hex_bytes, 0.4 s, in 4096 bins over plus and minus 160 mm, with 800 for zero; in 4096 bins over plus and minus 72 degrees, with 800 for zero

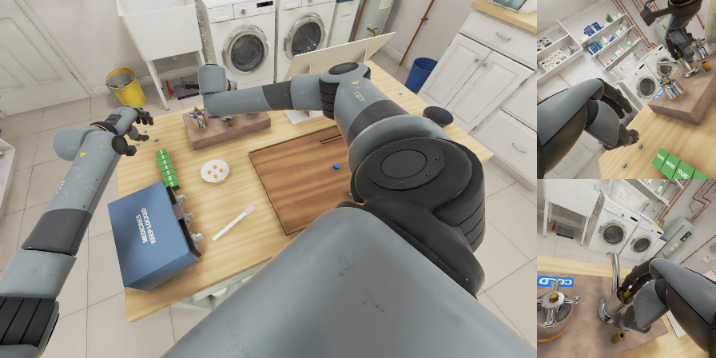R -162 518 674, -8 99 14, 20 -12 97, 46, tips 17 16 123, 26 78 124, 6 77 124, -13 40 66. L -389 487 510, 4 89 46, -8 47 -88, 32, tips 17 -23 124, 26 -71 125, 6 -71 124, -15 -71 121. Base. Head -40 57. Camera 634, 0 83 55, 100 0 0

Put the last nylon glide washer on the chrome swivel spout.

82F837625800800800861800800800800800800800800800800800800800800800800800800AB7800800800800800800800800800800800800800800800800800
